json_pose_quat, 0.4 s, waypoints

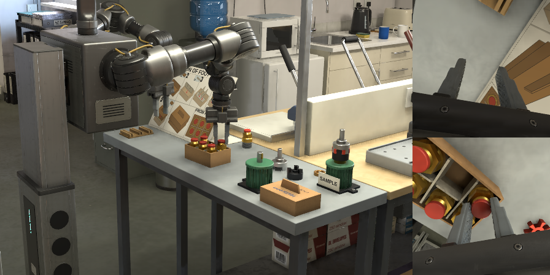R 516 -71 82, 0 -1 -100, 87 -49 1, 27. L 480 300 112, 0 0 -100, 95 30 0, 45. Base. Camera -751 -1868 754, 53 80 -29, 83 -55 1
{"right": {"position": [0.516, -0.071, 0.082], "rotation": [0.005, 0.863, 0.505, -0.003], "gripper": 0.027}, "left": {"position": [0.480, 0.300, 0.112], "rotation": [0.000, -0.592, -0.806, -0.001], "gripper": 0.045}, "base": [0.000, 0.000, 0.000]}

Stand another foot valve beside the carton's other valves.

{"right": {"position": [0.515, -0.071, 0.076], "gripper": 0.000}, "left": {"position": [0.479, 0.300, 0.112]}}
